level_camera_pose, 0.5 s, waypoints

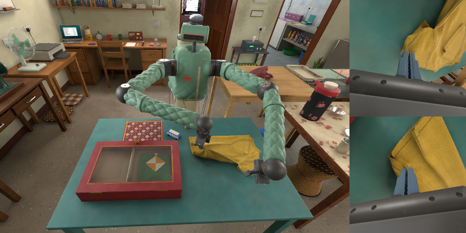R 177 743 644, 8 98 16, 41 -18 90, 3. L 444 780 495, 4 88 47, 8 -47 88, 2. Base. Camera 813, 2 63 78, 100 -3 0
R544686411508598516541482590003 L611695374504588547508453588002 B500500500

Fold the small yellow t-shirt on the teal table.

R541684402505596526518473595005 L611694374504588547508452588003
